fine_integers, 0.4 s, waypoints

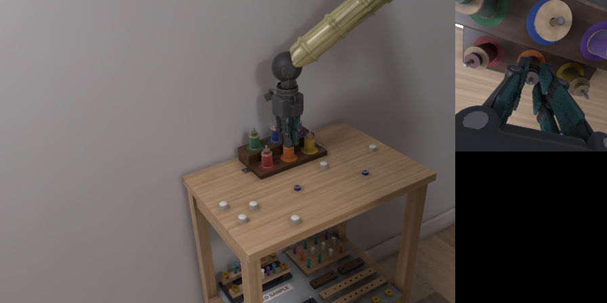R 809 -16 88, -1 0 -100, -23 -97 0, 17. Base. Camera -37 897 776, 68 -54 -50, -66 -75 -8
80893,-1621,8760,-31200,3646,93,1688,0,0,0

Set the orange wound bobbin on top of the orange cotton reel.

80924,-1650,8297,-31193,3645,56,1114,9,0,0
